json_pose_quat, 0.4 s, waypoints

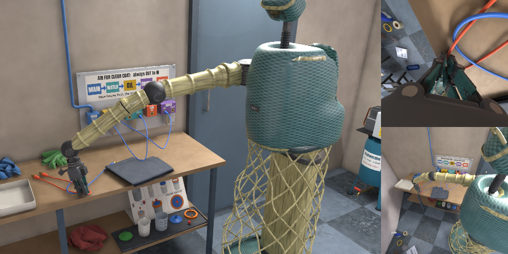R 950 -359 828, -15 11 -98, -62 -79 0, 5. Base. Camera 1311 1187 1774, -50 -79 -36, -85 53 3
{"arm": {"position": [0.950, -0.359, 0.828], "rotation": [0.030, -0.941, 0.325, 0.089], "gripper": 0.005}, "base": [0.000, 0.000, 0.000]}

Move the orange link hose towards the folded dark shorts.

{"arm": {"position": [0.942, -0.431, 0.965], "rotation": [0.030, -0.941, 0.325, 0.088], "gripper": 0.001}}
